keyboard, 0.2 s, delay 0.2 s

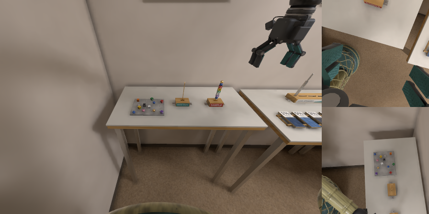R 419 164 465, 0 100 0, 100 0 -3, 112. Camera 497, 0 62 78, 100 0 0

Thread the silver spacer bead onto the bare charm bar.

> a24 r1 w7 e2 x40
